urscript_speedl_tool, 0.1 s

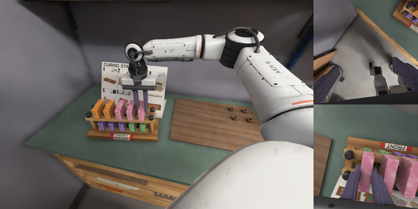R -69 373 414, 0 100 0, -100 0 6, 24. L -415 129 121, 0 100 0, 81 0 59, 128. Base. Head -36 40. Camera 533, 0 64 77, 100 0 0

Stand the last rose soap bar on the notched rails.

speedl(in_tool([0.000, 0.000, 0.000, 0.00, 0.00, 0.00]), a=5) # right
rq_move(177) # right
speedl(in_tool([0.000, 0.000, 0.000, 0.00, 0.00, 0.00]), a=5) # left
rq_move(0) # left
set_base([0.000, 0.000, 0.00])
set_head([0.00, 0.00])
